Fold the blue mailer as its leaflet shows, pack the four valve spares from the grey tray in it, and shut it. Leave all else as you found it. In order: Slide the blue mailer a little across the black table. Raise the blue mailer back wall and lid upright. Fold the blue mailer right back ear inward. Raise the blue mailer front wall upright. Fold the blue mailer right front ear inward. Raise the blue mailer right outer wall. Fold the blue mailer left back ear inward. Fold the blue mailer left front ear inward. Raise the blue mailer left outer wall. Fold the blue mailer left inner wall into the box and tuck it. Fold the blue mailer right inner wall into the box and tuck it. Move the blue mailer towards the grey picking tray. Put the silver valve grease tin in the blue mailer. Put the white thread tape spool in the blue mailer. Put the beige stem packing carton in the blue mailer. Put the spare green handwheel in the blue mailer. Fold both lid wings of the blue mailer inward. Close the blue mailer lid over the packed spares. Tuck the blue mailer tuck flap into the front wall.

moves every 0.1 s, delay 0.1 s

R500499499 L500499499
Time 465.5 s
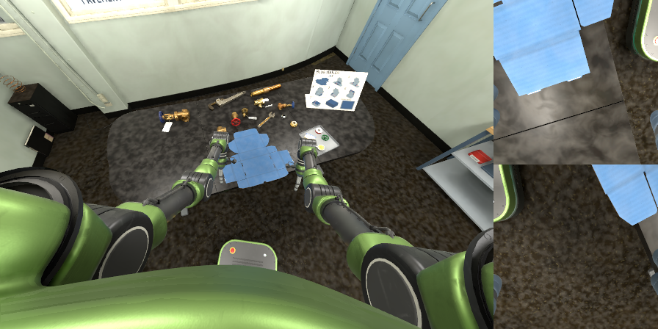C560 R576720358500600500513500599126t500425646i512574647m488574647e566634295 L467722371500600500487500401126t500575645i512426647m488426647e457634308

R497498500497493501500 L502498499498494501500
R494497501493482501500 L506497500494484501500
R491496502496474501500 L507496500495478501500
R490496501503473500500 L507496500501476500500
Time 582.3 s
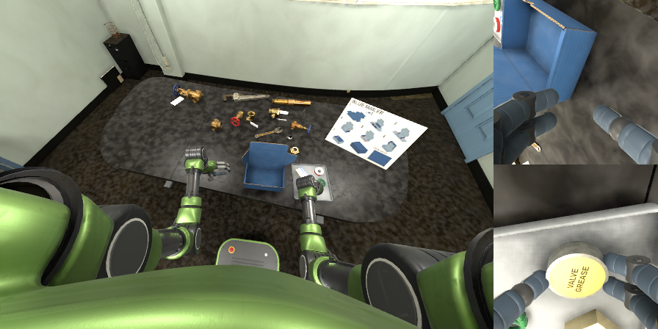C559 R591727339504597526401500514045t500469645i512531647m488530646e559653244 L473702360570569516432572485030t500524646i512477647m488476647e448652267

R492449504
R481450509
R465461518
R451472526500499500500
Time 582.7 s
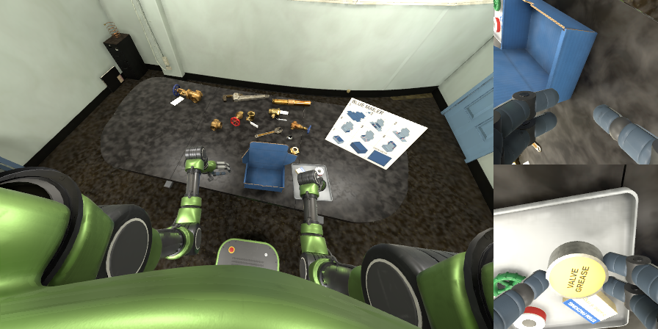C559 R587712341504597526401500514044t500469645i512531647m488530646e559653244 L473702360570569516432572485030t500524646i512477647m488476647e448652267

R439482532
R433487535
R429491535
R428493535
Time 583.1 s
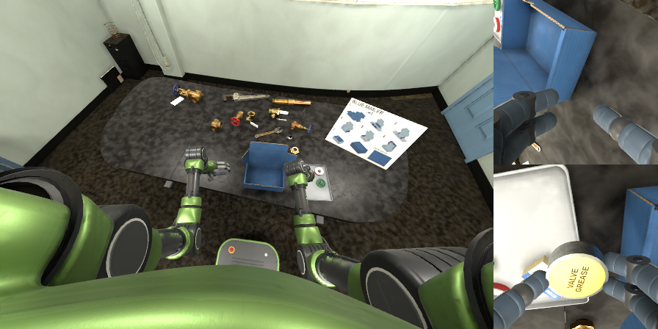C559 R569706352504597526401501513044t500469645i512531647m488530646e556652255 L473702360570569516432572485030t500524646i512477647m488476647e448652267

R427497534
R426499532500499501500
R427503530
R429506528
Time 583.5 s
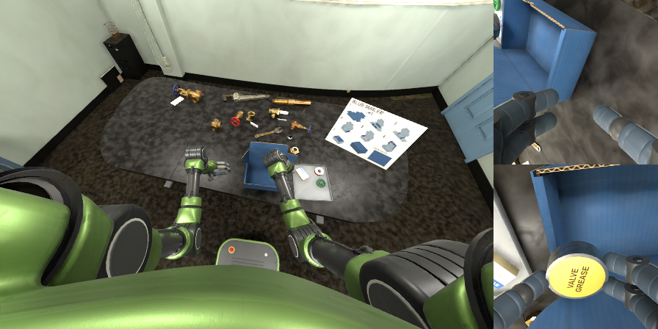C559 R549705361504597526401501513044t500469645i512531647m488530646e551649266 L473702359570569516432572485030t500524646i512477647m488476647e448652267

R441516523
R454526517
R472539510
R486546504
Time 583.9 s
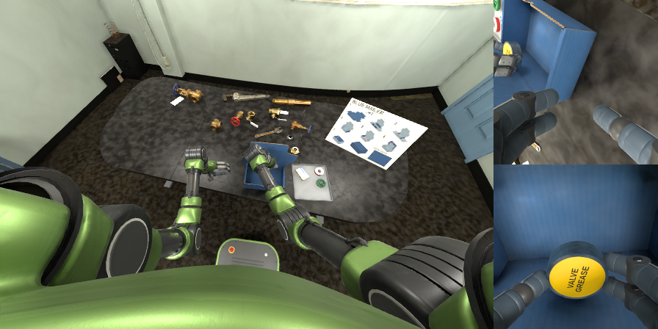C560 R527711370504597526401501513044t500469645i512531647m488530646e541641281 L473702359570569516432572485030t500524646i512477647m488476647e449652266

R495545500
R500537499
R501524499
R501512499
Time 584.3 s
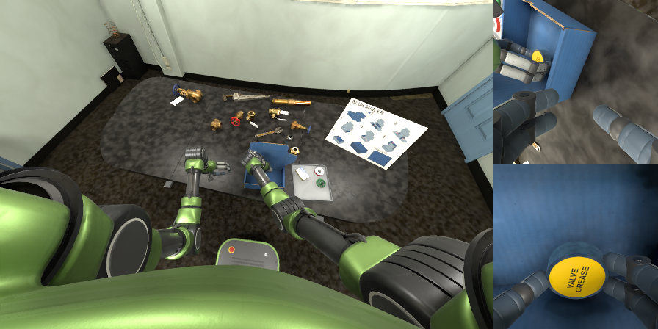C560 R525724371504597525401500512044t500469645i512531647m488530646e538638285 L473702359570569516432572485030t500524646i512477647m488476647e449652266

hold
hold
hold
hold
hold
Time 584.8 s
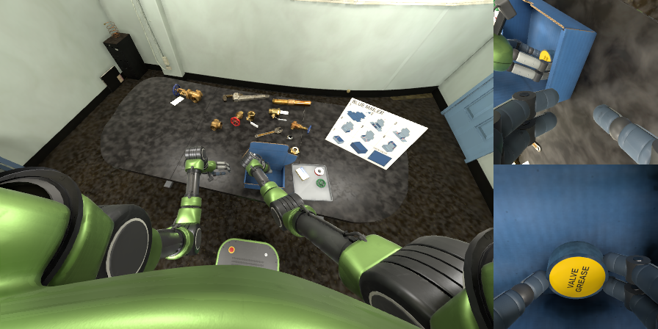C560 R525727371503597526401500512044t500469645i512531647m488530646e538637286 L473702359570569516432572485030t500524646i512477647m488476647e449652266

hold
R501498499
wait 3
Rt500508499i500492499m500493499
Rt500503500i500497500m500498500
Rt500499500i500501500m500501500
Rt500498500i500502500m500502500
